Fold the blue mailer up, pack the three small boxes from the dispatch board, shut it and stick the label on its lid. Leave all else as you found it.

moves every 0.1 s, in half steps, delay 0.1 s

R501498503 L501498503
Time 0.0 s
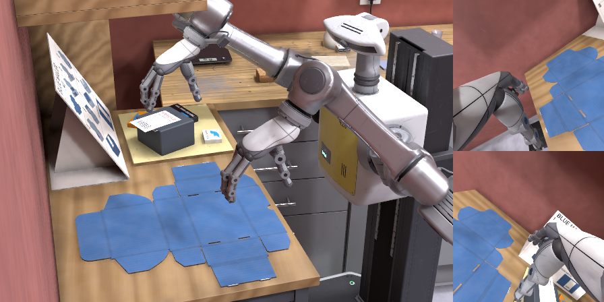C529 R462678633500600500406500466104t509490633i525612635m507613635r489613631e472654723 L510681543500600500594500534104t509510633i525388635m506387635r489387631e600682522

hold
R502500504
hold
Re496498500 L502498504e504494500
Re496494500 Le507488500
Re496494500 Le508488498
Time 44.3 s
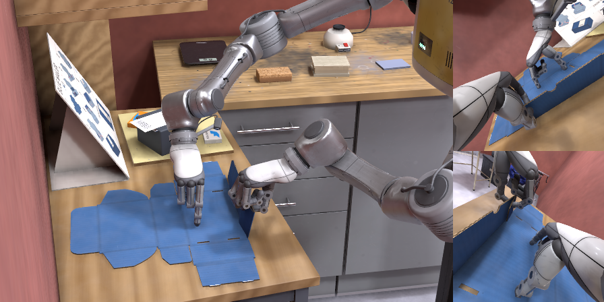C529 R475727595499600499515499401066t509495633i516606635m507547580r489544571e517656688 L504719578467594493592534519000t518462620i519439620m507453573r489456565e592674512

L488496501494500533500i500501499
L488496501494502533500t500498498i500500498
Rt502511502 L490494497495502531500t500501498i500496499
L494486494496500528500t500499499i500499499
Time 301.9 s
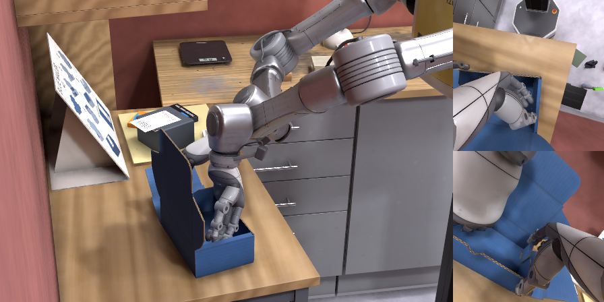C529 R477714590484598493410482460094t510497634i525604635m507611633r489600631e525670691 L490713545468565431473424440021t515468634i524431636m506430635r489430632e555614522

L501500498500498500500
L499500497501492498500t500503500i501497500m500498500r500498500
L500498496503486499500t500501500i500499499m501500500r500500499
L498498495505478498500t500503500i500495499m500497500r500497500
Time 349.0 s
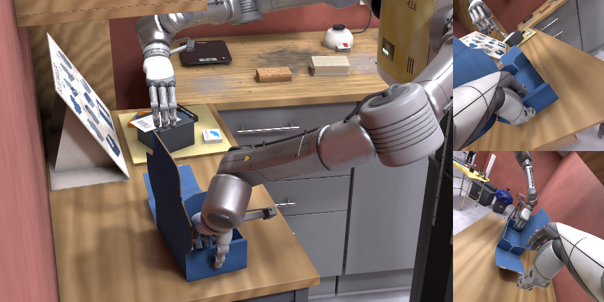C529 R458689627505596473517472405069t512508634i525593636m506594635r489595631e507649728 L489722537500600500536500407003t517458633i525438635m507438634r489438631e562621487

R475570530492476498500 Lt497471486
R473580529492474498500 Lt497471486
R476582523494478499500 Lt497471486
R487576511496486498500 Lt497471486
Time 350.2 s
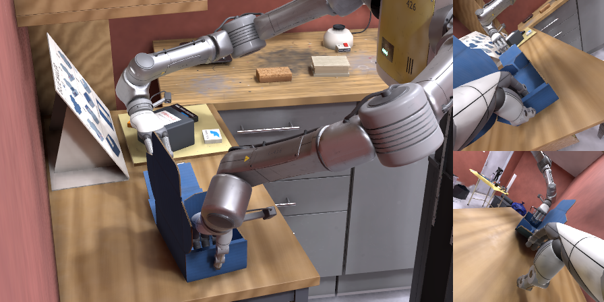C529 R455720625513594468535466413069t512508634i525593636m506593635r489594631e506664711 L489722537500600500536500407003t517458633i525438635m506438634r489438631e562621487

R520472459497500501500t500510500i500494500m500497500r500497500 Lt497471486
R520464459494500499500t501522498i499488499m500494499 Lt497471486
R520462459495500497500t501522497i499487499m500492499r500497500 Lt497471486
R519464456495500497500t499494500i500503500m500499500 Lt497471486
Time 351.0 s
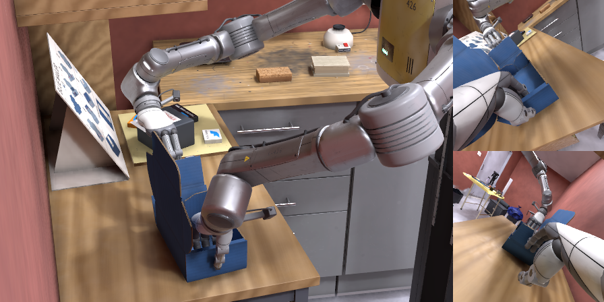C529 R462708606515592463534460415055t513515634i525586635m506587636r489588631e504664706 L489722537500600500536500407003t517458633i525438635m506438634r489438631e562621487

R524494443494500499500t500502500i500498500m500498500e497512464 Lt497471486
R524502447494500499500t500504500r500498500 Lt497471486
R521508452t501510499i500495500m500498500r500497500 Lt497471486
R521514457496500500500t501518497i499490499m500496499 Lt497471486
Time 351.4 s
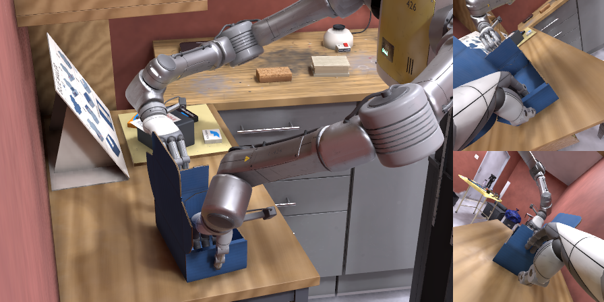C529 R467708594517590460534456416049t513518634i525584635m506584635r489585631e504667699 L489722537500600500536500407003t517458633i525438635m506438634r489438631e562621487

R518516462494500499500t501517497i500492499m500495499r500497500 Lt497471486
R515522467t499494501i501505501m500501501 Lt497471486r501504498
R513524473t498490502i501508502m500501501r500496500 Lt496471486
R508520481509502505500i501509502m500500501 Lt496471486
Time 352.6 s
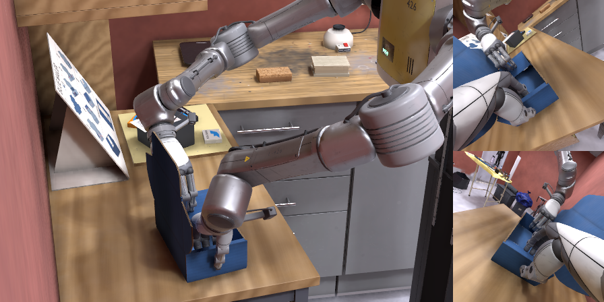C529 R470718584506599486537485408031t515530633i525576635m506577635r489574631e499661687 L489722537500600500536500407003t517458633i525438635m506438634r489438631e562621487

R500510504515500506500t499503499 Lt496471487
R500508504513500505500t499503499i500497500m500498500 Lt496471486
R500506504511500506500t500503500 Lt496471486
R499502506505498503500t499502500 Lt496471486
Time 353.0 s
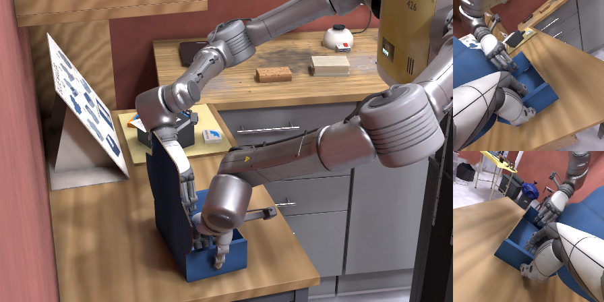C529 R469720585501600498537498407026t516533633i525574635m506575634r489573631e497659685 L489722537500600500536500407003t517458633i525438635m506438634r489438631e562621487

R498502508498496499500 Lt496471487
R498500508496496498500t500502500i499497500m500498501 Lt496471487r500505498
R500500509496496498500t499501500 Lt496471487
R498500508495496497500t499501500i500496500m500498500 Lt496471487
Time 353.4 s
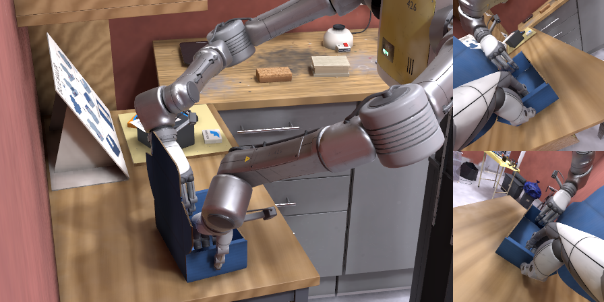C529 R469720586502600496540496408023t516535633i525574635m506574635r489573631e497659685 L489722537500600500536500407003t517458633i525438635m506438634r489438631e562621487

R498500508495496497500t500502499i500495499m500497499 Lt496471486r500504498
Rt500504499i500494499 Lt496471486
Rt500505499i499494498m500497499r500499500 Lt496471487
Rt500504499i499493498 Lt496472487
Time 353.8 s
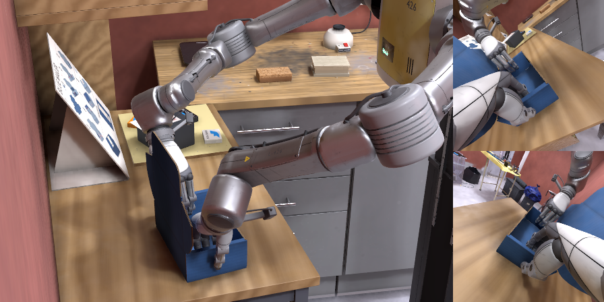C529 R468720586503600494542493409019t517538632i525573635m506573635r489572631e498660685 L489722537500600500536500407003t517458633i525438635m506438634r489438631e562621487

R500498504497500501500t500504499i499493499m500497500 Lt496472487
R499496506488500496500t500505499i499493499r500499500 Lt496472487
R498496508481500492500t500506498i499492498m500496499r500498500 Lt496472487
R498496508478500490500t500508498i499490498m500495499 Lt496472487
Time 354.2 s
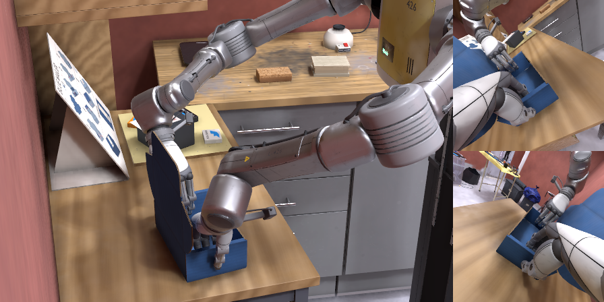C529 R468720586505599489542488410017t517539632i524572636m506572635r489571631e499662687 L489722537500600500536500407003t517458633i525438635m506438634r489438631e562621487

R500498509476500489500t500509497i499489497m500495498 Lt496472487
R500496509476500489500t500510497m500495498r500497499 Lt496472487
R498496508478500490500t500511497i499488497m500494498 Lt496472487
Rt500512496 Lt496472487r500504499
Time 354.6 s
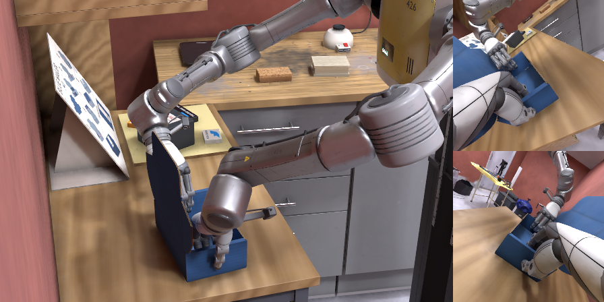C529 R468720587513595471540468414014t517540632i524571636m507571635r489570631e502667689 L489722537500600500536500407003t517458633i525438635m506438634r489438631e562621487

Rt500513495i499487496 Lt496472487i497519491
R501496503t500515495i499486496m499493498 Lt496472487
Rt500516494i499485495 Lt496472487
R501496503502500501500t500517494m500492497 L503502499t496472487
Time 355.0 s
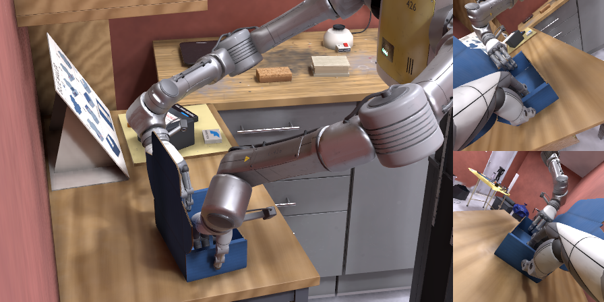C529 R468720587514594470540467415014t517540632i525571636m506570635r489570631e502667689 L489722537500600500536500407003t517458633i527439635m507438634r489438631e562621487

R503496499513500505500t501518493i498484495r500497499 L503508499t496471487
R505496496526500512500t501519493i498483495m500491497 L504512500t496472487
R504498493533500515500t501521492i498483494e476458478 Lt496472487
R503500495531500514500t501523490i499483494 Lt496472487
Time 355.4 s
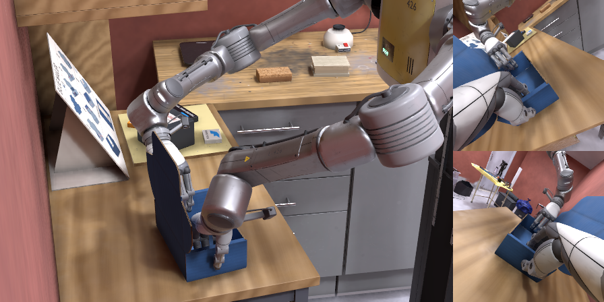C529 R469720586507599485542484410013t517539633i524569635m507569635r489568630e499662687 L489722537499600500536500407003t517458633i527439635m507438634r490438631e562621487

R501502498519500510500t502525489 Lt497471487
R499502502507500504500t502527488 Lt497471487
Rt502528487i498483494 Lt497472487i494519491
R500502504498500499500t502529486m499492497 Lt497472487r500505498
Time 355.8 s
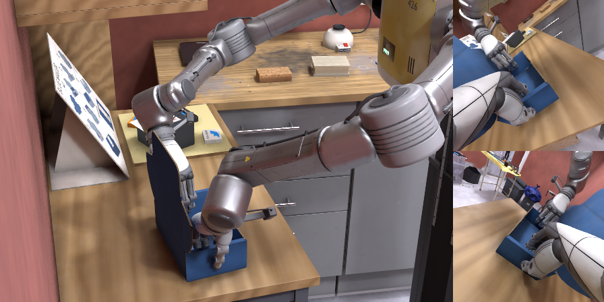C529 R469720586503600494542493409013t517539633i525568635m507568634r489568630e497659685 L489722537499600500536500407003t517458633i526439635m507438634r489438631e562621487

R499502506490500497500t502530486i497482494 Lt497472487
R498502508481500492500t503530485 Lt497472487i498519492
R498500508478500490500t503530485 Lt497472487r500504498
R498500508478498490500t502529486i498480493m500491497 Lt497472487
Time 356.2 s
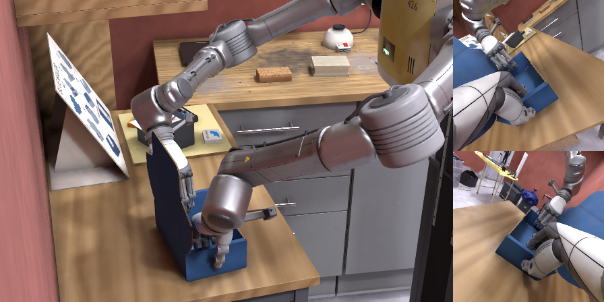C529 R468720587507598484541483410013t517540633i524569635m506569635r489569631e500663688 L489722537499600500536500407003t517458633i523438635m506438634r489438631e562621487

R499500506478498490500t502528486r500498500 Lt497472487
R499498506481500490500t502527487m500489496 Lt496472487
R500496504488500493500t502527487r500496499 Lt496472487
Rt501526488 Lt496472487
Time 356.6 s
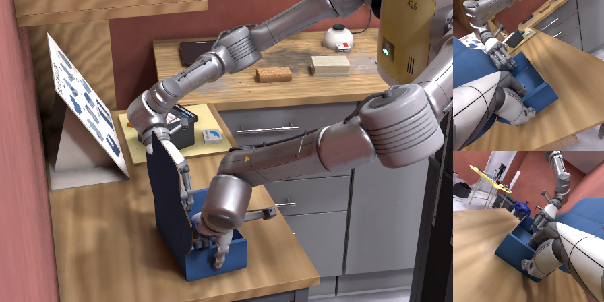C529 R468720587514594470540467414012t517542632i525570636m507570636r489570631e502667689 L489722537500600500536500407003t517458633i524438635m506438634r489438631e562621487

Rt501526488 Lt496472487r500503499
R500498500t501526488 Lt496472487
Rt501526488 Lt496472487
Rt501526488 Lt496472487
Rt501526488 Lt496472487
Rt501526488m499488495 Lt496472487
R502500501505500503500t501526488 Lt496472487
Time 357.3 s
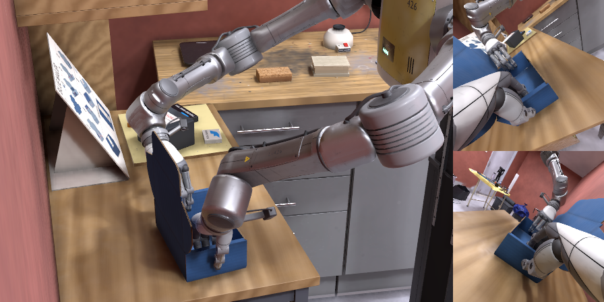C529 R468720587514594470540467415012t517541632i525570636m507570636r489570631e502667689 L489722537500600500536500407003t517458633i524438635m506438634r489438631e562621487

R503504499514500508500t501526488 Lt496472487
R504504497522502510500t501526488 Lt496472487
R504508497526502512500t501526488 Lt496472487
R504514497526500512500t501527487 Lt496472487
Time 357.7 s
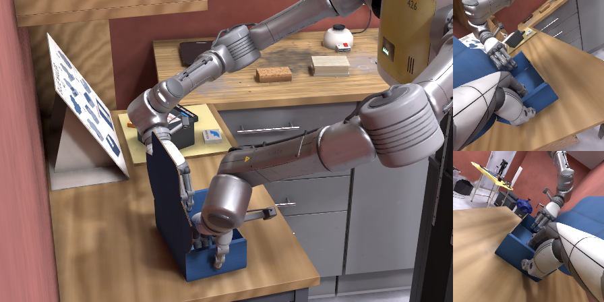C529 R468720587508598481541479411012t517541632i525570636m506569635r489569631e499663688 L489722537499600500536500407003t517458633i524438635m506438634r489438631e562622487

R504518497526500512500t501528487m500490496r500498500 Lt496472487r499504499
R503522499528500511500t501528487e485476469 Lt496472487
R502526501528500511500t503529486r500497499 Lt496472487
R501528503t503530486r500496499 Lt495472487r500505498
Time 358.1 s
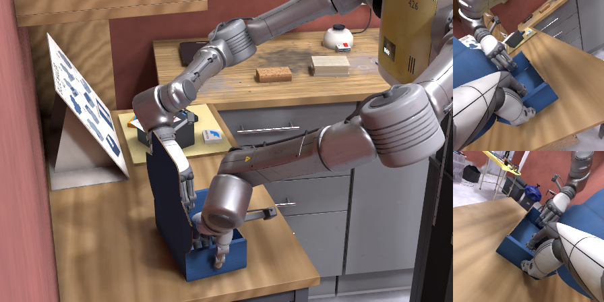C529 R469720586499600501542501409013t517538633i525567634m507568633r489567631e496657683 L489722537499600500536500407003t517458633i524438635m506438634r488438631e562622487

R498528508496500498500t503530486 Lt495472487i498519492
R496526512484500491500t503531486 Lt495472487
R495524513481498490500t503531486 Lt495472487
R496524512481498490500t503530487 Lt495472487
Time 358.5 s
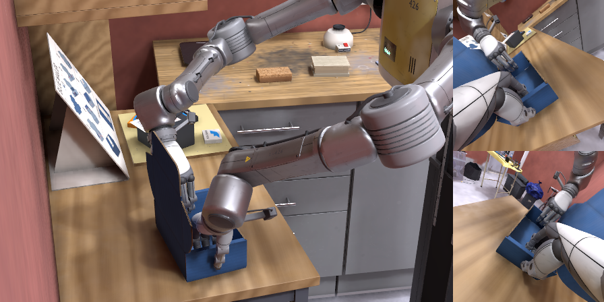C529 R468720586504600491542491410013t517539633i525568635m507568634r489567631e498660685 L489722537499600500536500407003t517458633i525438635m506438634r488438631e562622487

R497524510481500490500t503529486 Lt495472487i497518492
R497522510478500490500t503529487 Lt495472487
R500520509478500490500t503528487 Lt495472487
R499520506484500491500t503527488 Lt495472487
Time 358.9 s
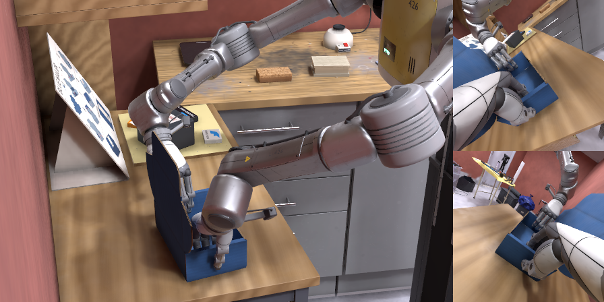C529 R468720587510597477541475412012t517541632i525570636m507569635r489569631e501665688 L489722537499600500536500407003t517458633i524438635m506438634r488438631e562622487

Rt503527488 Lt495472487
Rt502526488 Lt495472487
Rt502526488 Lt495472487
Rt502526489 Lt494472487
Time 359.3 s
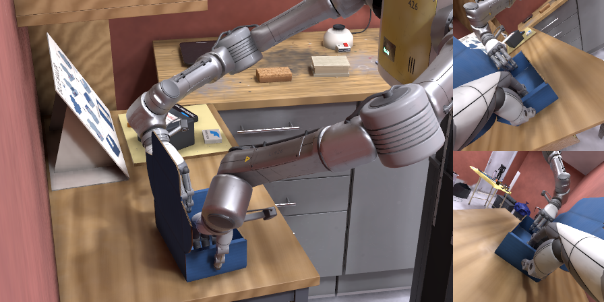C529 R468721587513595472540469414012t517542631i525570636m507570635r489569632e501666688 L489722537499600500536500407003t517458633i524438635m506438634r488438631e562622487

R504516500t502526489 Lt494472487
R505514498504502500500t502526489 Lt494472487
R506514497506500501500t502526488 Lt494472487
R507512495505500503500t503526488 Lt494472487
R508512493505500503500t502523490i498481493m499490496r500495498 Lt494472487
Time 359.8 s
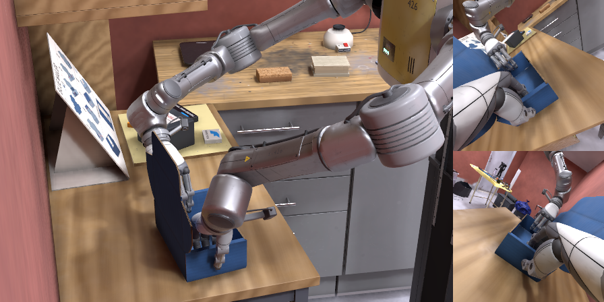C529 R468720587511596475540472413012t517541632i525570636m507570635r489569632e501665688 L489722537499600500536500407003t517458633i524438635m506438634r488438631e562622487

R509510491506500501500t502521492i498483494m499492497 Lt494472487
R509510491506500501500t501511497i499492498m500496499r500498500 Lt494472487
R510508490505500503500t500501499i500501500m501501500r500501500 Lt494472487
R510508490504500502500t500501499i500502500r500502500 Lt494472487
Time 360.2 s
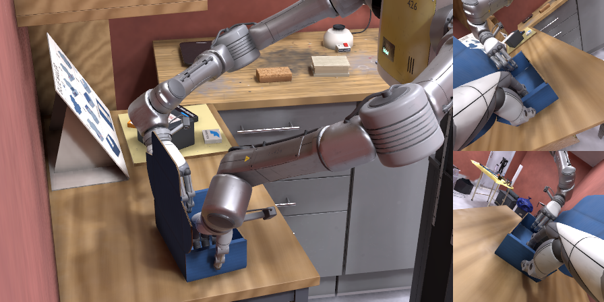C529 R469720586509597479541477412015t517538633i525569635m507569635r489568631e500664688 L489722537500600500536500407003t517458633i524438635m506438634r488438631e562622487

R510508490504500500500t500502499m500502500r500502500 Lt494472487
R510504490510500503500t501503499i500502500m500502500r500502500 Lt494472487
R509506491519500508500t501504499i500501500m500502500r500502500 Lt494472487
R507510490524500511500t501506498i500501500e485474474 Lt494472487
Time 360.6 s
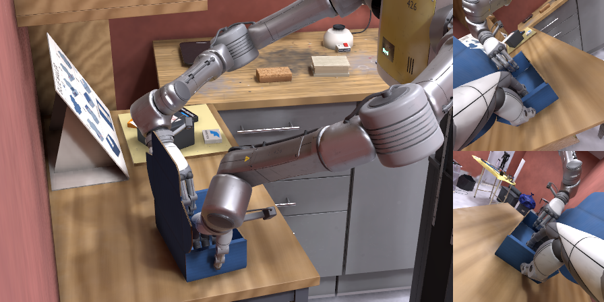C529 R469721585506599487541486410023t516533633i525573636m507572635r489571631e499662686 L489722537500600500536500407003t517458633i524438635m506438634r488438631e562621487

R507512490526498512500i500501500m500501500 Lt494472487
R507512490526498512500t501508498 Lt493472487
R507510492524500511500t499499501i499497500m499499500r500498500 Lt493472487
R506508494518500510500t500509499i499491498m499496499r500496500 Lt493472487
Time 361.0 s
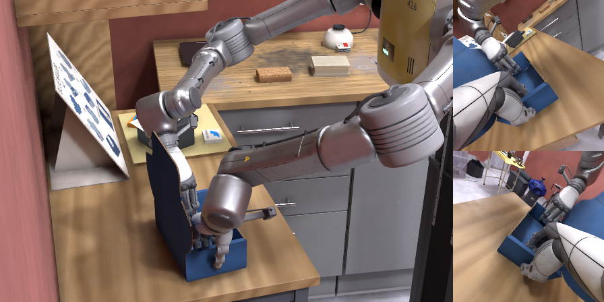C529 R470724584497600508542508409025t515531634i525573636m506573635r489571631e496657680 L489722537500600500536500407003t517458633i524438635m506438634r488438631e562621487

R504504497t502522493i498485496m499493498 Lt493472487
R501502503t504534486i498482494m500491497 Lt493472487
R500502504t504533486i498484495 Lt493472487
R500500504t503532486i498483494m500492497r500498500 Lt493472487
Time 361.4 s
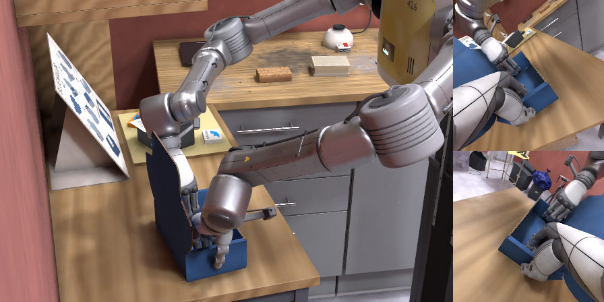C529 R469724586495599509542511410014t516537632i524568635m506568634r489568631e496656679 L489722537500600500536500407003t517458633i524438635m506438634r488438631e562621487

Rt503530487r500497500 Lt493472487
R500500500t502528488i499484495m500493498 Lt493472487
R501498498t502526489r499497500 Lt493471487r501504499
R503498499t501525489i499487496m500496499 Lt493471487i498517493
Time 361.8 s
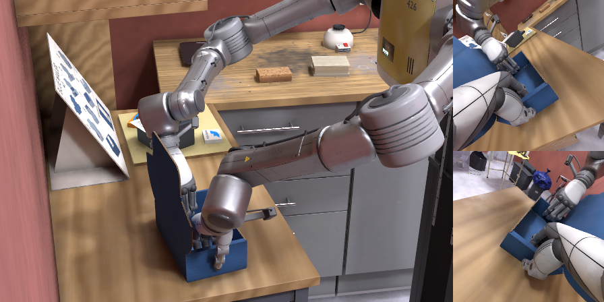C529 R469724586495599509542511410004t517543631i525563634m507563633r489564631e496656680 L489722537500600500536500407003t517458633i524439635m506438634r489439631e562621487

R502498501t501526489i498486495m500494499r500497500 Lt493471487
Rt501526488i498485494m499493498r500497500 Lt493471487
Rt501526488i498484494m499492497r500497500 Lt493471487
Rt501526488r500494498 Lt493471487
R502500501t501527487i497484494 Lt493471487
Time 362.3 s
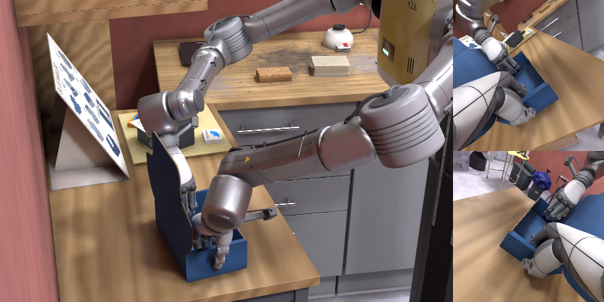C529 R469724586495599509542510410004t517543632i526563634m506563633r488562632e496656680 L489722537500600500536500407003t517458633i524439635m506438634r489439631e562621487

R501498503495500497500t501527487i497485494 Lt493471487
R500496504482500490500t501527487 Lt493471487
R499496506474500488500t501527487 Lt493471487
R498496508473500487500t500527487 Lt493471487
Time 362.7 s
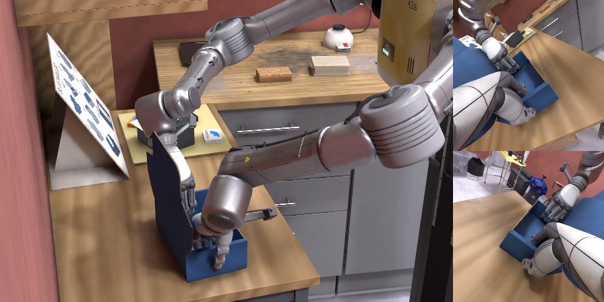C529 R469723586502600496542495409003t518543632i525563635m506563634r488562632e497659684 L489722537500600500536500407003t517458633i524439635m506438634r489439631e562621487

R498496508473500487500t500527487m500492496 Lt493471487
R498498508473500487500t500526488 Lt493471487
R499498506473500487500t499525488r500494498 Lt493471487
R497498505473500487500t499524488m500490495 Lt493471487
